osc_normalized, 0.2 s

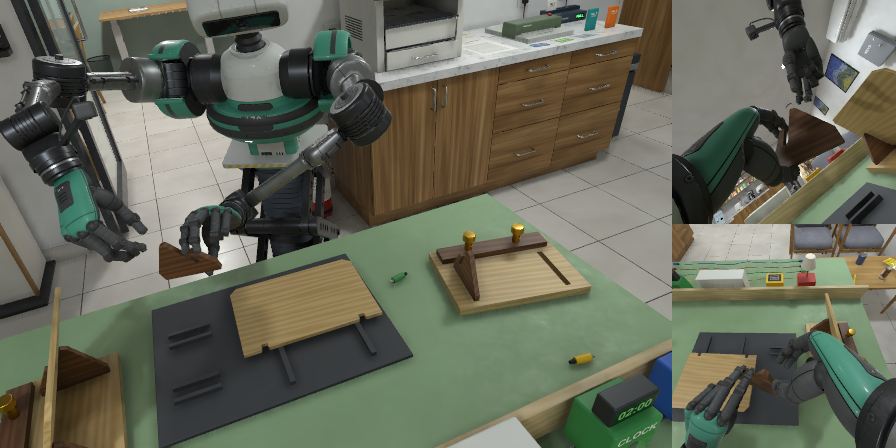R 647 -63 260, -34 47 -82, 94 17 -29, 25, tips 15 27 124, 24 67 125, 6 67 125, -10 40 66, -21 39 60. L 603 10 185, 94 11 -33, -34 10 -93, 55, tips 15 -12 124, 25 -84 125, 6 -80 125, -10 -43 55, -22 -42 51. Base. Camera 1214 353 665, -82 -13 -55, -11 99 -8

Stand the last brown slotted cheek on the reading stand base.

[-0.023, 0.044, -0.049, 0.003, 0.014, 0.003, 0.48, 0.000, 0.000, 0.000, 0.000, 0.000, 0.000, 0.000, 0.000, 0.000, 0.000, 0.000, 0.000, 0.000, 0.000, 0.000, -0.001, 0.002, 0.003, 0.005, -0.011, -0.004, 0.17, 0.000, 0.000, 0.000, -0.006, 0.004, 0.005, 0.000, 0.000, 0.000, 0.000, 0.000, 0.000, 0.000, 0.000, 0.000, 0.000, 0.000, 0.000]
